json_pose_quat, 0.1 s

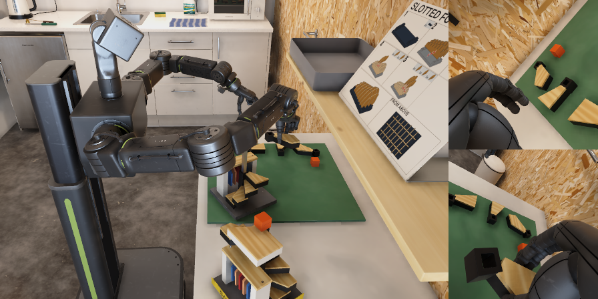R 579 -34 994, 0 0 -100, 49 87 0, 26, tips 12 16 104, 19 53 106, 6 56 106, -8 36 47, -19 35 42. L 521 319 911, 14 -4 -99, -96 25 -14, 61, tips 13 -2 105, 20 -76 105, 5 -76 105, -9 -34 55, -18 -33 50. Base. Camera 318 -1010 1561, 6 85 -53, 100 -7 1
{"right": {"position": [0.579, -0.034, 0.994], "rotation": [0.001, 0.253, 0.968, 0.000], "gripper": 0.026, "thumb": [0.012, 0.016, 0.104], "index": [0.019, 0.053, 0.106], "middle": [0.006, 0.056, 0.106], "ring": [-0.008, 0.036, 0.047], "little": [-0.019, 0.035, 0.042]}, "left": {"position": [0.521, 0.319, 0.911], "rotation": [0.044, -0.608, 0.791, -0.058], "gripper": 0.061, "thumb": [0.013, -0.002, 0.105], "index": [0.020, -0.076, 0.105], "middle": [0.005, -0.076, 0.105], "ring": [-0.009, -0.034, 0.055], "little": [-0.018, -0.033, 0.050]}, "base": [0.000, 0.000, 0.000]}

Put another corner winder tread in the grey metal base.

{"right": {"position": [0.542, -0.048, 1.048], "rotation": [-0.002, 0.193, 0.981, -0.003], "gripper": 0.011, "thumb": [0.014, 0.038, 0.099], "index": [0.018, 0.043, 0.102], "middle": [0.005, 0.046, 0.101], "little": [-0.018, 0.035, 0.042]}, "left": {"index": [0.020, -0.077, 0.105]}}
